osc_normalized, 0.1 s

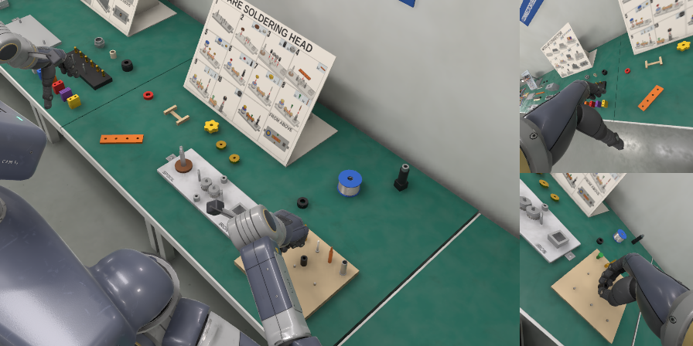R 429 -236 85, 0 0 -100, 100 0 0, 6, tips 16 35 124, 24 55 125, 6 57 125, -10 42 57, -22 42 51. L 477 396 193, 0 0 -100, -97 -26 0, 96, tips 15 12 123, 21 -106 124, 4 -106 125, -13 -107 122, -28 -104 102. Base. Camera -175 -587 1097, 56 37 -74, 54 -84 0

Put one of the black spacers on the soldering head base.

[0.062, 0.164, 0.006, 0.000, 0.000, 0.000, 1.00, 0.000, 0.000, 0.000, 0.000, 0.000, 0.000, 0.000, 0.000, 0.000, 0.000, 0.000, 0.000, 0.000, 0.000, 0.000, 0.000, 0.000, 0.000, 0.000, 0.000, 0.000, -1.00, 0.000, 0.000, 0.000, 0.000, 0.000, 0.000, 0.000, 0.000, 0.000, 0.000, 0.000, 0.000, 0.000, 0.000, 0.000, 0.000, 0.000, 0.000]
